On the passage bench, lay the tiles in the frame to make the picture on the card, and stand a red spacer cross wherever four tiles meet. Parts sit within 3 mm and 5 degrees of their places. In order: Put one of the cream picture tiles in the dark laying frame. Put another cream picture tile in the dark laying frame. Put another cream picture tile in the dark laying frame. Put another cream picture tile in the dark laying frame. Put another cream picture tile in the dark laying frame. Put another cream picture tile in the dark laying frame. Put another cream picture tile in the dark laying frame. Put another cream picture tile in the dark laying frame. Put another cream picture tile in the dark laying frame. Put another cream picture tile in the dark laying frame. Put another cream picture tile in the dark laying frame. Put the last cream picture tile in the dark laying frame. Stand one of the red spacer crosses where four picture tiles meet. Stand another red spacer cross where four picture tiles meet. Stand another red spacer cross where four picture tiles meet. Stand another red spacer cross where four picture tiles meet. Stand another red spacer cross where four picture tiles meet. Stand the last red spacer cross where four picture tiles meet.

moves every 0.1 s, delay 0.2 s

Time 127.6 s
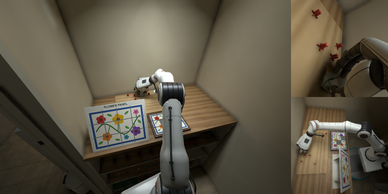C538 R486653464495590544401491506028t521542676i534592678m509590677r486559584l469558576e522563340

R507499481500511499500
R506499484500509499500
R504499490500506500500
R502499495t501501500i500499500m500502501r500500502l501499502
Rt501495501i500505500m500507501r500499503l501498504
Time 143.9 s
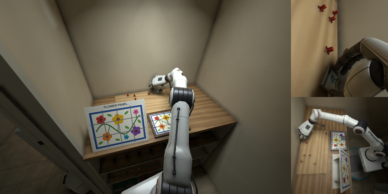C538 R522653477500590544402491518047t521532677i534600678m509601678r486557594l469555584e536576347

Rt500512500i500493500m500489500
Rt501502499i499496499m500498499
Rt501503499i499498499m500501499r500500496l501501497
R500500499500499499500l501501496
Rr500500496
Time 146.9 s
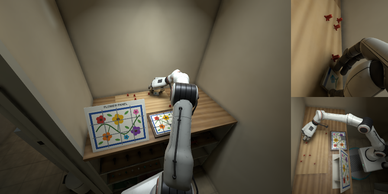C538 R521653468500590544402491518047t521532677i533601678m509601678r486557593l470555584e535566341

R499492499
R500487499500501500500t500501500
R501488498500506500500i500499500m500499500
R503494497499511500500
R505495496497516500500
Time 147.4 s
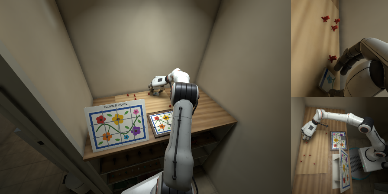C538 R522649468502590544403491522047t521533677i533600678m509601678r486557593l470555584e534564339

R508495495495521501500
R510496495494524501500
R511497495493526502500
R511496495493527503500
R511496496493527504500
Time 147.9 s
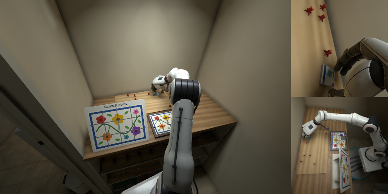C538 R527648465514594530420493559046t521533677i533600678m509600678r486557593l470555584e531556333

R505497499493526505500
R498497502494525506500
R493497504495525506500
R490497505496524506500
R489498506496523506500
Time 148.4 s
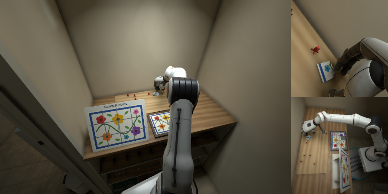C538 R529648464513599510459496591046t521533677i533600678m509600678r486557593l470555584e527555331

R489498506497524506500
R490498505498524505500
R491499504499521504500
R494500503500517503500
R495499502500513502500
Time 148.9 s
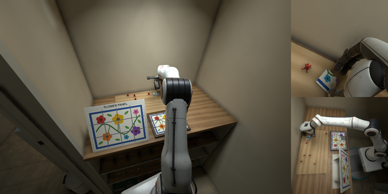C538 R523647467503600500502500600046t521533677i533600678m509600678r486557593l470555584e523556334

R497499501500509501500
hold
hold
hold
R500504499
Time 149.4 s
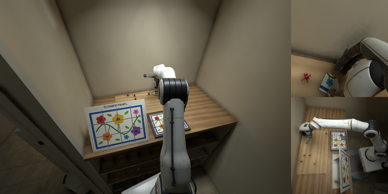C538 R521648468500600500516500599046t521533677i533600678m509600678r486557593l470555584e521557334

R501510499
R501512499500499500500
R501510500
R500506499
R500503499
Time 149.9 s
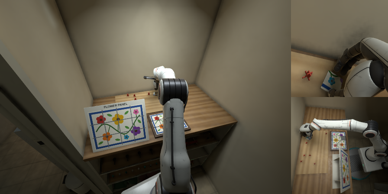C538 R522652468500600500515500599046t521533677i533600678m509600678r486557593l470555584e521558335

R500500499
hold
Rt500503500i500498500m500498500
Rt500508500i500492500m500492500
Rt500512500i500488500m500488500
Rt500501500i500499500m499500500
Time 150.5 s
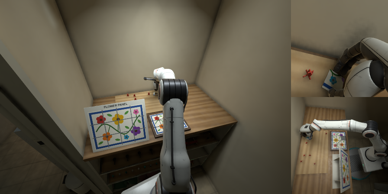C538 R522654468500600500515500599043t521534677i533598678m509599678r486557593l470555584e521558336

Rt501504499i500501500m499499499r500500499l500500499
Rt501508497i500500499m500498498r500500496l501500496
R500498499t501509498m500496499
R500494499r500500496l501501496
R500490499r500500496l501501496
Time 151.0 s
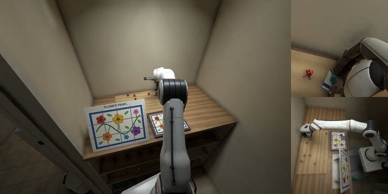C538 R522653468500600500515500599033t521540676i533593678m509596678r486557591l470555582e521558336

R500491499r500501496
Rm500495498r500501496l500501497
Rr500501496l500501497
hold
R500497498r499501497l500501497
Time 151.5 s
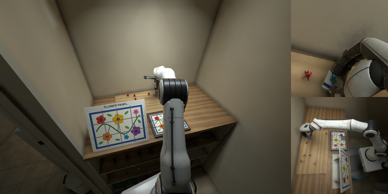C538 R522651468500600500515500599033t521540676i534593678m509596678r486558585l470557576e521557335

R501488494500499500500
R503480486500498500500r499502498l500501498
R507476472500496500500
R511479458500495500500
R514483448500494500500r500502499l500501500
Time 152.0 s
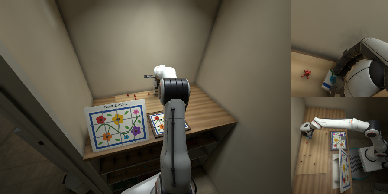C538 R523645464500600500513500599033t521540676i534593678m509596678r486559581l469559573e522551328

R514488443499494501500
R515492441498494501500
R515494439498493500500
R515496440498493500500
R515499440498493500500
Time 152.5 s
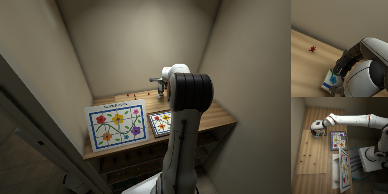C538 R530638435500600502502498600033t521540676i534593678m509596678r486561580l469560572e524537302

R516500440498493501500
R516501440498493501500
R515503440498493500500
R515506440497493500500
R515508442497493500500
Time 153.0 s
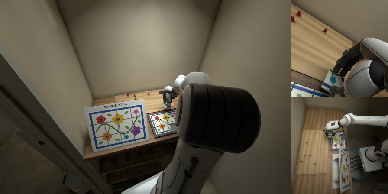C538 R539638403500600502489498599033t521540676i534593678m509596678r486561580l469560572e521532275

R515511445498494500500
R512514455498494500500
R509516466497495500500
R505516480497496500500
R503514490
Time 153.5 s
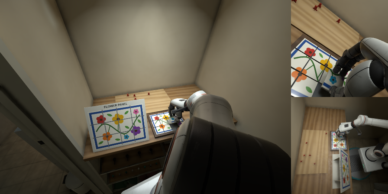C538 R546643375500600502477498597033t521540676i534593678m509596678r486561580l469560572e513533262

R501508496
hold
R500500500
hold
hold
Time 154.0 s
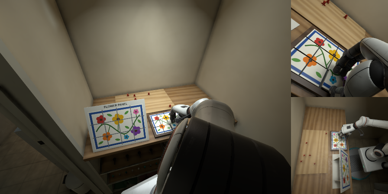C538 R547648370500600500475500597033t521540676i534593678m509596678r486561580l469560572e514532263

hold
R500500500
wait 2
R499502500
R498504500
R498505500
R500505500
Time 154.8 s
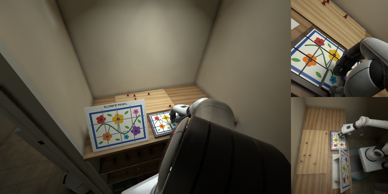C538 R547649370500600500475500597033t521540676i534593678m509596678r486561580l469560572e514532263

R500504500
R500502500
R500500499
hold
hold
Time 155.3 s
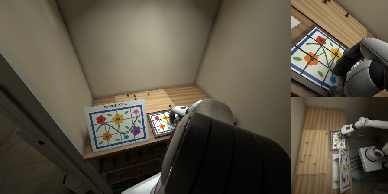C538 R546651370500600500475500597033t521540676i534593678m509596678r486561580l469560572e515532264

hold
R500500499t501506498m500496498l501499501
Rt500501499i500502500m500499499r500498505l500500503
Rt500495500i500505500m500502499r500495508l502496507
Rt500493501i500506500m500503500r500498507l501498506
Rt500493501r500499504
Rr500500503l500500502
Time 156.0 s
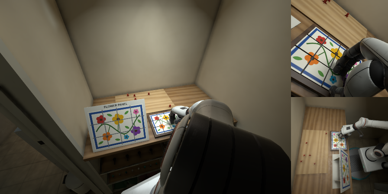C538 R546651370500600500475500597038t521538676i534597678m509598677r486557586l470557578e515532264

Rr500500503l500500502
Rr500500503l500500502
Rr500500503l500500502
Rr500500503l501500502
hold
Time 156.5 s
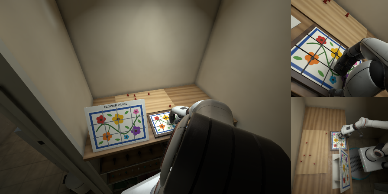C538 R546651370500600500475500597046t521533677i534600678m509600678r486557591l469557582e515532264

R500496500r500500501l501499502
R500490500
R500483500
R500478500
R500482500
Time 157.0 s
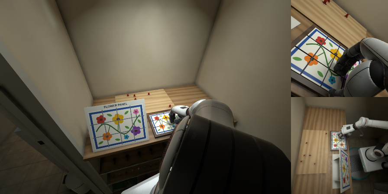C538 R546648370500600500475500597046t521533677i534600678m509600678r486557594l470556584e513532262

R500491499
R500498500
hold
hold
Rt500499500i500503501m500499500
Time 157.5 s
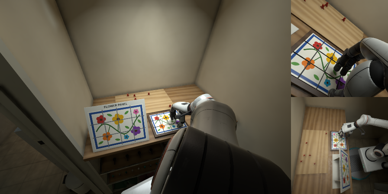C538 R546642370500600500475500597046t521533677i534600678m509600678r486557594l470555584e512533260

Rt500489502i498515503m499487492
Rt500474503i495532503m498472470
Rt500460499i492534499m499465445
Rt501469497i491526496m500479444
Rt500478496i493517496m501495468
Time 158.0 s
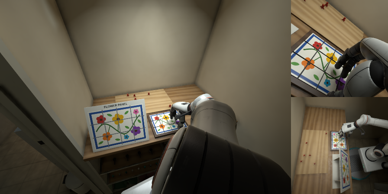C538 R546642370500600500475500597066t521513680i530626682m507576655r486557594l470555584e512533260

Rm501498488
Rm501499494
hold
Rt500507502i499493502m500501497
R500495506500496500500t500513502i499487502
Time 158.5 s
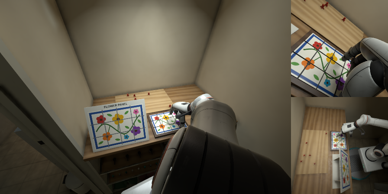C538 R546642370500600500475500597099t521484675i522648676m509561607r486557594l470555584e512533260

R500490514500491500500t500516501i500483501
R501490527500485501500t500511500
R501492538500480501500t500509500i500490500
R501495547500477500500t500511500i500489500
R501498550500475500500t500511500i500488500
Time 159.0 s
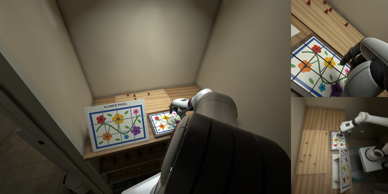C538 R547639379500600500458500591072t521502677i521629678m509562606r486557594l470555584e520532273

R501501552500473501500t500510500i500489500
R501502551501474501500t500509500i500488500
R501505548501475501500t500509500i500488500
R501507546501475501500t500509500i500488500
R501511540501478501500t500510500i500488500
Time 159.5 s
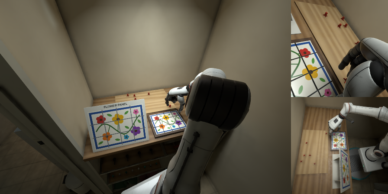C538 R547638406500600500420501560047t521518677i521610678m509562606r486557594l470555585e536540306

R500514532501480500500t500510500i500488500
R500515521501484500500t500511500i500487500
R500513510501489500500t500512500i500492500
R500509503501493500500t500512500i500494500
Rt500512500i500496500
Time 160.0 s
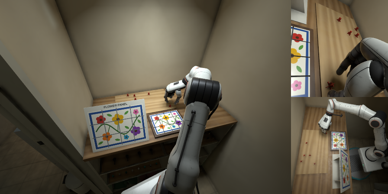C538 R547646423500600500403500526021t521534677i522591679m509562606r486557594l470555585e543555328

Rt501505498i501491498m500500499r500500499l500500499
Rt500501500i500499500m500500499r500499500l500500501
Rt500501500m500500501r500499500l500500501
Rm500500501r500500501
Rt500502500i500501500r500501500
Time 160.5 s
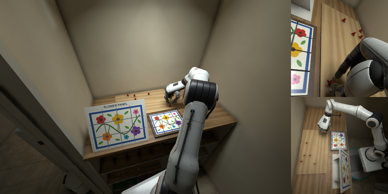C538 R547647424500600500402500522007t521545676i522584678m509562605r486557594l470555585e543556329

R500498498
hold
hold
Rl500500499
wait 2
R499501499500499500500l501500500
R499504499500498500500
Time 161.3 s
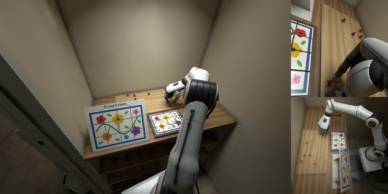C538 R547647424500600500402500522005t522547677i522585678m509562606r486557594l469556584e543556329

R500507499
R500507499
R500507498
R499506498
R500505499
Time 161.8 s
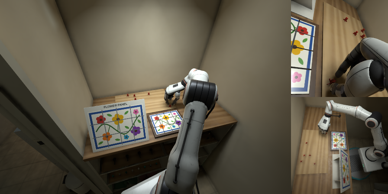C538 R547651424500600500402500520005t522547677i522585678m509562606r486557594l470556585e544557330

hold
R500500499
Rt500503500i500497500
Rt500505500i500495500
Rt500505500
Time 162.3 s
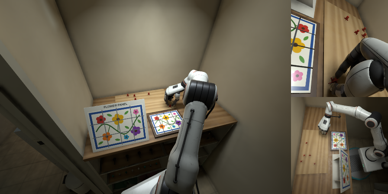C538 R547653424500600500402500520004t522547677i522584678m509562606r486557594l470556585e544558330

Rt500505500i501495500
Rt500501500i500499500
Rt500504498i501495498m500500498r500500498l500500499
Rt500505498i501494498m500499495r500500496l500500496
Rt500507498i501494498r500500496l501500496
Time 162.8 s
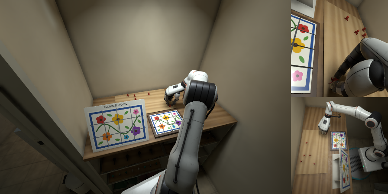C538 R547653424500600500402500520000t522551677i523580678m509562605r486557594l470556584e544558330

Rm500500495r500500496l501501496
Rm500500495r500500496l501501496
Rt501506499r500500496
R499498499t501507498i501493498m500500496r500501496l500501497
R499492499t501509497i501491497m500500496r499501496l500501497
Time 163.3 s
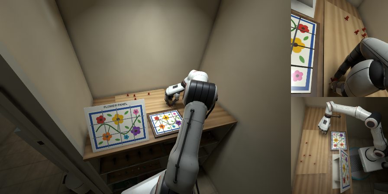C538 R547653424500600500402500520000t521552677i523579678m509562597r486557587l470557578e544558330

R499485498m500500496r499501496l500501497
R497479495500502499500m500500496l500501497
R493476490500505499500m500501496r500502498l500501498
R483476478499507498500t502510497i502490497r500502498
R475478466499508497500t502511497i502489497m500502498l500501499
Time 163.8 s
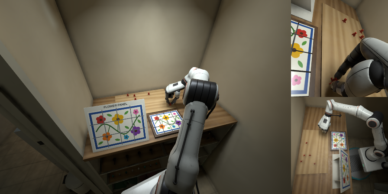C538 R546645422501600500403501524000t521553676i523579678m509562591r486559581l469559573e542553326

R468483458499510496500t502512496i502488496r499502498
R465491455499511496500
R464499453498511496500
R465504453498511496500t502513497
R470510461498510496500
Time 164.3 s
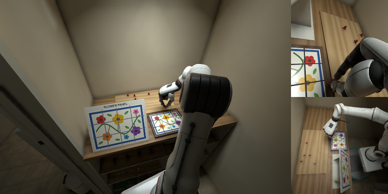C538 R529638400508600497410508542000t522553676i523579678m509564589r485561579l469560572e528536300

R478514471498509497500
R487515483498506498500
R494513493499504499500
R498508497
hold
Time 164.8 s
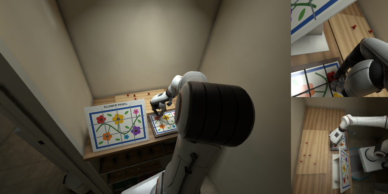C538 R519646386513599493418515555000t522553677i523579678m509564589r485561579l469560572e523533286

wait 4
R500500500
hold
R500500500
hold
hold
R500502500496501499500
R500504501493502497500
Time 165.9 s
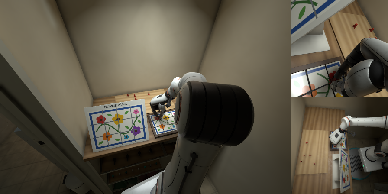C538 R519646386513599493418515555000t522553677i523579678m509564589r485561579l469560572e523533286

R500505501493502497500
R501504501494502497500
R500502500496501498500
R499501499t503512496
R500501499
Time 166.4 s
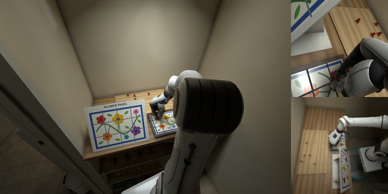C538 R520649386517597481420525555000t522553677i523579678m509564589r485561579l469560572e523534292

R500502499
hold
hold
hold
R501500500
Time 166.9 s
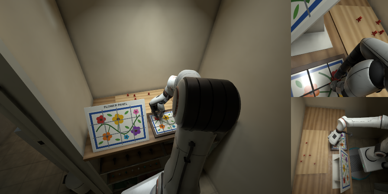C538 R519649386517597481420525555000t522553677i523579678m509564589r485561579l469560572e523534292

R501498500500499501500
R501499501500497503500
R500500502500496505500
R500501502500497504500
R500501500
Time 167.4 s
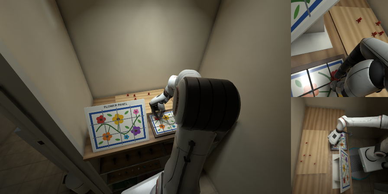C538 R519649386515597482418523553000t522553677i523579678m509564589r485561579l469560572e524534294

hold
R499500499
hold
R498499499
hold
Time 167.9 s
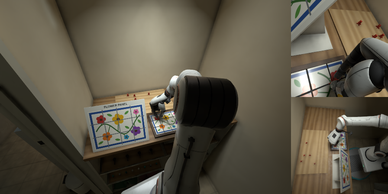C538 R519649387513597482417521551000t522553677i523579678m509564589r485561579l469560572e524534295

hold
R500499499
hold
hold
hold
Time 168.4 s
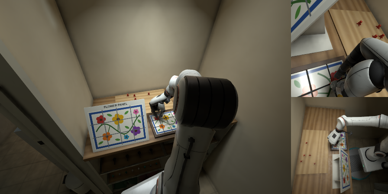C538 R519649387513597482417521551000t522553677i523579678m509564589r485561579l469560572e524534294

R500500499
R500501499
hold
hold
R500498499
R500497499501500501500
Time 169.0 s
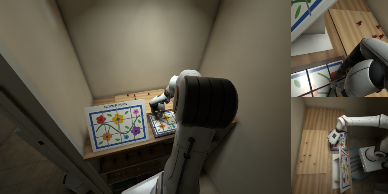C538 R519649387513597482417521551000t522553677i523579678m509564589r485561579l469560572e524534295

R501497498505499501500
R502498497508499502500
R501498497507499502500
hold
hold
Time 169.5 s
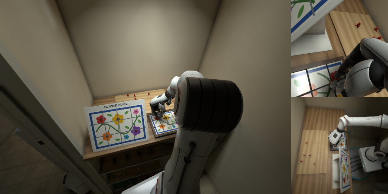C538 R519648386511599489416515552000t522553677i523579678m509564589r485561579l469560572e524533290

hold
R501501500
hold
R500501499
R500501499
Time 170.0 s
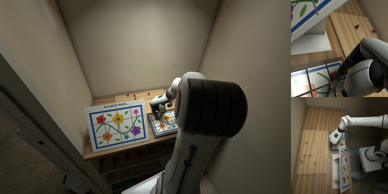C538 R519649387511599491415514552000t522553677i523579678m509564589r485561579l469560572e524533290

R500501499
hold
hold
hold
R500499499
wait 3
